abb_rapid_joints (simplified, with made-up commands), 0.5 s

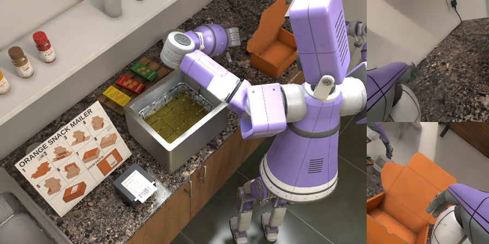R joints 28 37 8 108 75 -76 -30, 473 -242 1111, 29 28 -91, 65 64 41, 73, tips 15 3 125, 21 91 125, 4 91 125, -13 91 122. L joints 122 50 -128 117 50 -57 99, 488 186 1077, 8 -10 -99, -97 -23 -5, 96, tips 15 30 112, 21 -125 110, 4 -126 110, -13 -127 107. Torso joints 535. Base. Camera -628 505 2234, 55 -7 -83, -13 -99 -1
T_ROB_R: MoveAbsJ [28.0,36.6,7.7,108.3,74.8,-76.2,-30.1], v10, fine, tool0;
T_ROB_R: g_MoveTo 72.7;
T_ROB_R: Set_thumb [14.8,2.8,124.6];
T_ROB_R: Set_index [20.9,90.5,125.4];
T_ROB_R: Set_middle [4.1,90.5,125.4];
T_ROB_R: Set_ring [-12.9,91.0,121.6];
T_ROB_L: MoveAbsJ [121.7,49.7,-127.7,117.4,49.7,-57.2,99.4], v10, fine, tool0;
T_ROB_L: g_MoveTo 96.0;
T_ROB_L: Set_thumb [15.2,29.7,111.7];
T_ROB_L: Set_index [20.9,-125.0,110.0];
T_ROB_L: Set_middle [4.0,-126.3,110.5];
T_ROB_L: Set_ring [-12.6,-127.4,107.3];
Set_torso [534.8];
Set_base [0.0,0.0,0.0];

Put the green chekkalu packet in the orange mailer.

T_ROB_R: g_MoveTo 72.6;
T_ROB_R: Set_thumb [14.9,2.9,124.7];
T_ROB_R: Set_index [20.8,90.7,125.4];
T_ROB_R: Set_middle [4.2,90.7,125.4];
T_ROB_R: Set_ring [-12.8,91.2,121.6];
T_ROB_L: MoveAbsJ [112.4,58.7,-123.0,109.2,31.6,-54.7,108.1], v300, fine, tool0;
T_ROB_L: g_MoveTo 95.8;
T_ROB_L: Set_thumb [15.3,33.0,109.8];
T_ROB_L: Set_index [20.9,-125.7,110.0];
T_ROB_L: Set_middle [4.0,-126.6,111.6];
T_ROB_L: Set_ring [-12.7,-127.3,107.5];
Set_base [0.0,-0.1,0.0];
